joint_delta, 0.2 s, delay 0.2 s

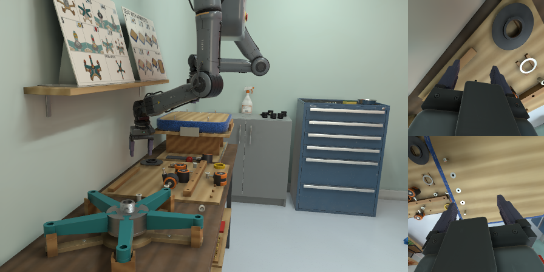R joints -43 16 -2 141 58 -102 -45, 170 -329 312, 0 0 -100, 0 -100 0, 94. L joints -7 3 -26 84 -9 -67 -20, 347 56 101, 10 -13 -99, -82 -57 -1, 72. Torso joints 661. Base. Camera -146 1479 474, 14 -97 -19, -99 -15 3

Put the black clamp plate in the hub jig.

R500500500500500500500500 L594432376332521544447500
